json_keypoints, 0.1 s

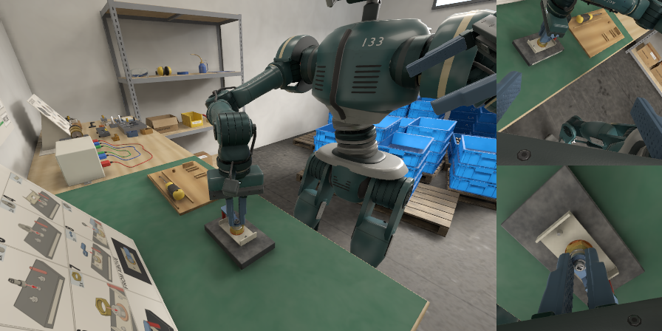R 488 -5 68, 1 -3 -100, 89 -45 2, 13. L 284 230 350, 34 -77 -55, -75 -57 34, 110. Base. Camera 716 337 388, -56 -72 -42, -78 63 -3
{"right": {"points": [486.3, -1.7, 188.1, 472.6, 2.5, 67.8, 502.4, -12.4, 68.5]}, "left": {"points": [243.3, 321.6, 415.7, 235.4, 192.6, 371.9, 332.4, 267.1, 327.9]}, "base": [0.0, 0.0, 0.000]}

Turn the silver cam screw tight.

{"right": {"points": [482.7, -1.1, 188.1, 466.9, -4.5, 68.0, 500.2, -3.8, 68.2]}, "left": {"points": [243.2, 321.7, 415.7, 235.3, 192.7, 371.9, 332.4, 267.1, 327.9]}, "base": [-0.1, -0.1, 0.000]}
